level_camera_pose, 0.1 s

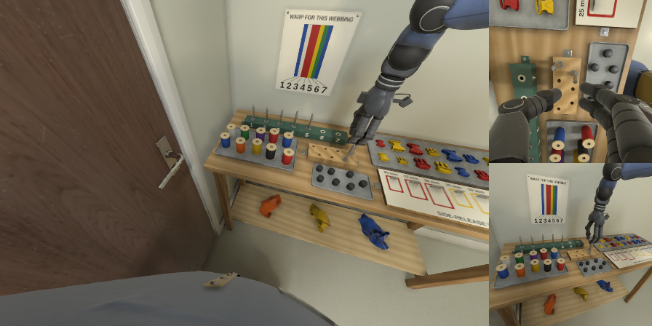R 393 398 475, -1 100 1, -30 1 -95, 30, tips 0 -27 176, 15 25 178, -15 26 178. Base. Camera 542, 0 76 65, 100 1 0
R598600369499600501470501405030t500500500i500500500m500500500 B500500500

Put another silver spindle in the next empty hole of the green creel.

R600600366499600500470500405031t500499500
